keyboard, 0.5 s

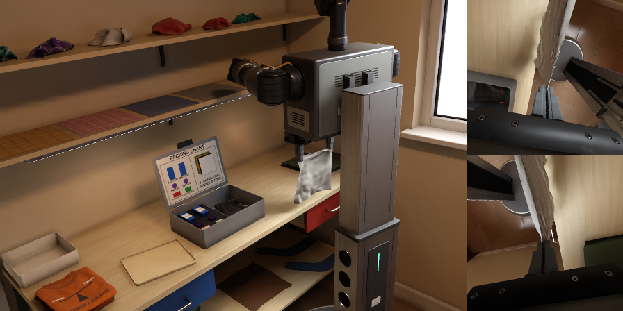R 378 711 1857, 3 100 -4, -69 5 72, 2. L 226 701 1712, 3 100 -4, 69 -5 -72, 2. Base. Camera 1746, -3 36 93, 100 7 0

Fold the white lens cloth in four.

R> d8 f93 s8 k1 l1 L> d8 f92 s8 k1 l1 z3
